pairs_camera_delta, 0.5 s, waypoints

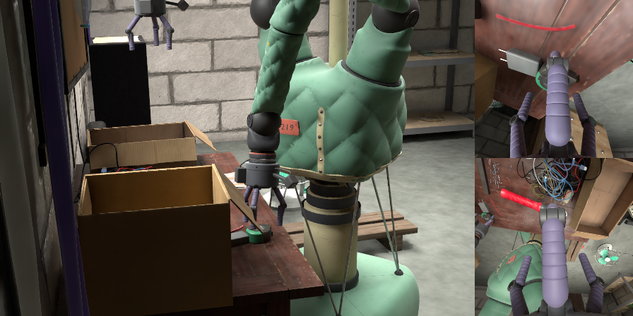R -229 -297 1745, 3 96 29, -83 -14 54, 102. L 53 156 1531, -4 100 8, 32 -7 95, 85. Camera 639, -2 -96 -29

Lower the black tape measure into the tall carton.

R: position x=+0 y=+0 z=+0 rotation rx=+0.0 ry=+0.0 rz=+0.1 | L: position x=+0 y=+23 z=+2 rotation rx=-0.1 ry=+0.0 rz=+0.1
